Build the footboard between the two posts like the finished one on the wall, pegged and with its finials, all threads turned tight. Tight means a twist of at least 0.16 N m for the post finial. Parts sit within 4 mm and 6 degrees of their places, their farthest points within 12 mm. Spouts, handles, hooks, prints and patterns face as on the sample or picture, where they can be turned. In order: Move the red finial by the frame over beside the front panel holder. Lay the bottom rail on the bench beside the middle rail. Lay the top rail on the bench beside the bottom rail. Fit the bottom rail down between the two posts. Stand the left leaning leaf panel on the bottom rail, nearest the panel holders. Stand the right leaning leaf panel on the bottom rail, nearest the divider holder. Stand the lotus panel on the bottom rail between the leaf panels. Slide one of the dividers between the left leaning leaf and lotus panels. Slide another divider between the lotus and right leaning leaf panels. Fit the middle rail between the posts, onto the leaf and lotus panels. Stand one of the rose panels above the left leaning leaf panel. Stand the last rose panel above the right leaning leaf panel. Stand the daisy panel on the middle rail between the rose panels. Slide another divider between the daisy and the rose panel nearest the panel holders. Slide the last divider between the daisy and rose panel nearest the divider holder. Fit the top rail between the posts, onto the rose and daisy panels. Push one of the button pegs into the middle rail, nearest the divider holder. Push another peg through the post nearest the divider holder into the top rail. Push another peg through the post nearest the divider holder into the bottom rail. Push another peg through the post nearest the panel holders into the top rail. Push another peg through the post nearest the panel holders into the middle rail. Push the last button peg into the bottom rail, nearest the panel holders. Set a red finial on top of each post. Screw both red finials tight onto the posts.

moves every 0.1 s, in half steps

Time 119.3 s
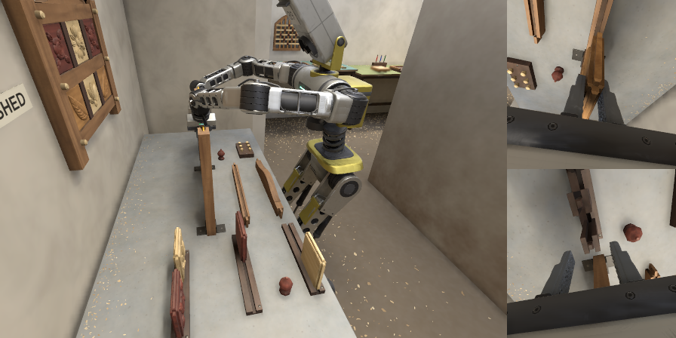C532 R437636559500600500598500521050e493563600 L449625502492594533402499479017e503555433

L500558500
L500538500
L500526500
L499518504
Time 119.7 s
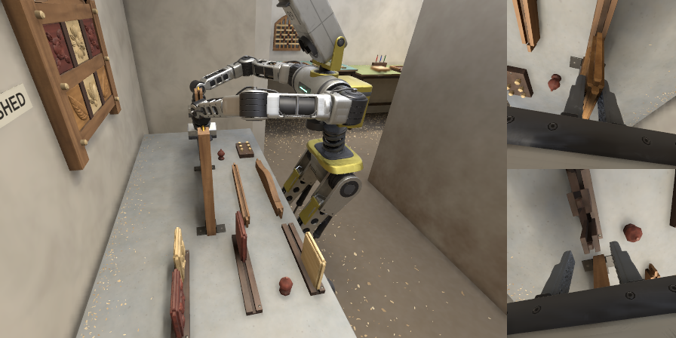C532 R437636559500600500598500521050e493563600 L449633502492594533402499479017e502560434

L497514506
L497506506
hold
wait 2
L499504501
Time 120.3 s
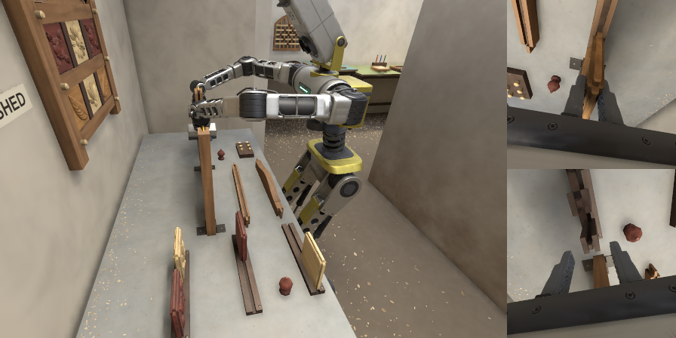C532 R437636559500600500598500521050e493563600 L449634503493594532402500479017e502561436

L499502501501500501528
hold
hold
hold
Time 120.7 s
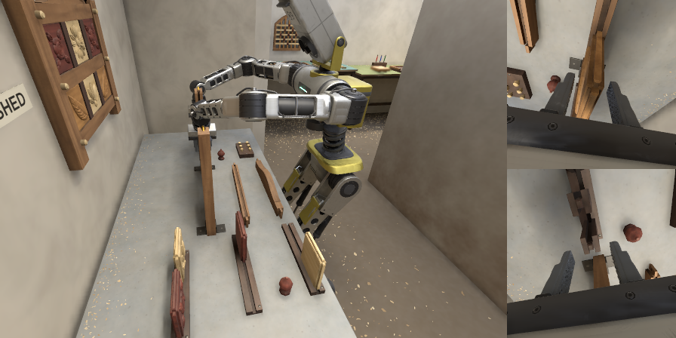C532 R437637559500600500598500521050e493563600 L449634503492594533402499479045e502562436

L501496499
L500480500
L500460500501500501509
L500444500
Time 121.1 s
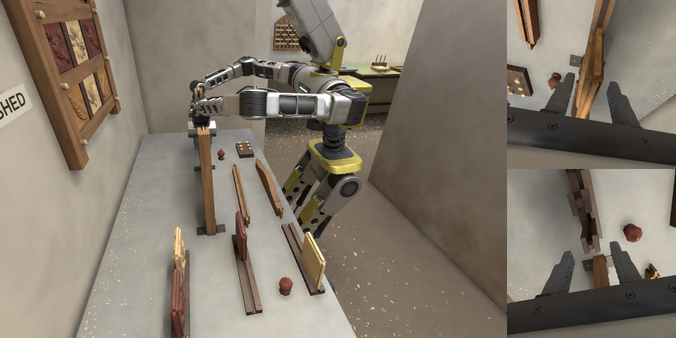C532 R437636559500600500598500521050e493563600 L449630503492594533402499479048e502559435

L500438494e504462493
L494444473497500497500e506466487
L484454446496498499500e509470475
L474466415492498500500
